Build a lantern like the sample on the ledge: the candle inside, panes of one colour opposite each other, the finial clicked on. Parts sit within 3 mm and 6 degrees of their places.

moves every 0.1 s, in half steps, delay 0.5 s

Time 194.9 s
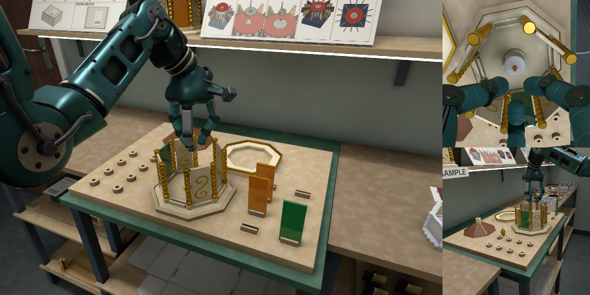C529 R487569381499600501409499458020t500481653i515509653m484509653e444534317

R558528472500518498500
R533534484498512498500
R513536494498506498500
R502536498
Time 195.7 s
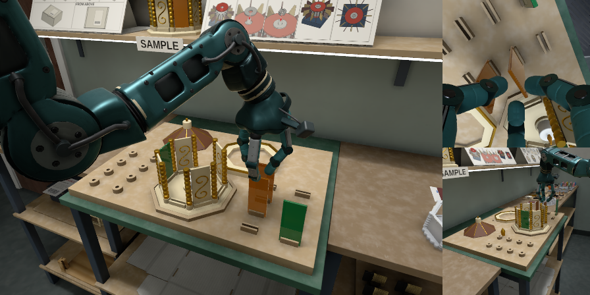C529 R518577364499600500401499487022t500481653i516509653m483510653e453533320

R502500500500502500500
Rt500503500i497498500m503498500
Rt500505500i495497500m505497500
Rt500505500m505497500
Rt500505500i495497500m506497500
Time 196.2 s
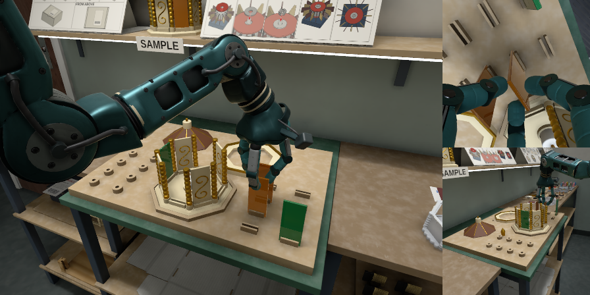C529 R518581364500600500401500488022t500481653i516509653m483510653e452533319

Rt500505500i495497500m506497500
Rt500505500i495497500m506497500
Rt500506500i499500499m502499499
Rt500506499
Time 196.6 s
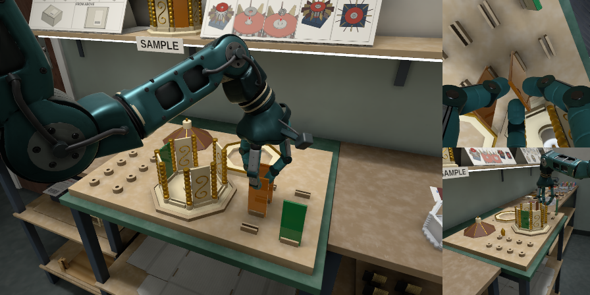C529 R518581364500600500401500488015t500485653i513508653m486508653e452533319

Rt500503498i493496497m506496497
Rt500505496i488493494m510494495
R500498500t500506496i486492493m511494494
R500486500i488493493
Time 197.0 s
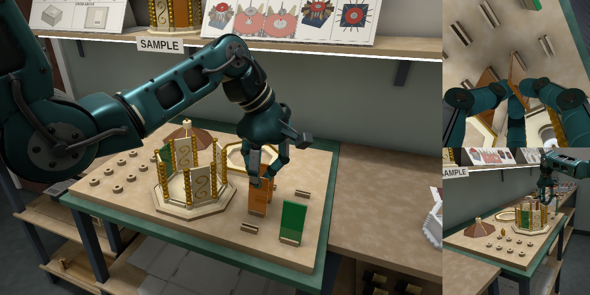C529 R518581364500600500401500488006t500489653i511506654m491505654e452533319

R500472500i488493494
R494462499
R484462497498500500500
R459470493
